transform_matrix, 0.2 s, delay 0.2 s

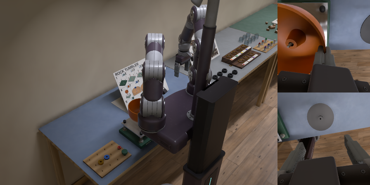R 282 -344 306, -1 0 -100, 0 -100 0, 94. L 281 -68 203, 0 1 -100, -22 -98 -1, 5. Base. Camera -595 952 1219, 57 -59 -57, -72 -70 0
right matrix: 1.000 0.001 -0.008 0.282 0.001 -1.000 0.004 -0.344 -0.008 -0.004 -1.000 0.306; gripper: 0.094
left matrix: 0.977 -0.215 -0.004 0.281 -0.215 -0.977 0.006 -0.068 -0.005 -0.005 -1.000 0.203; gripper: 0.005
base: 0.000 0.000 0.000

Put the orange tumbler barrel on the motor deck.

right matrix: 1.000 0.000 -0.009 0.282 0.000 -1.000 0.004 -0.344 -0.009 -0.004 -1.000 0.306
left matrix: 0.977 -0.215 0.001 0.281 -0.215 -0.977 0.005 -0.069 -0.001 -0.005 -1.000 0.162; gripper: 0.000
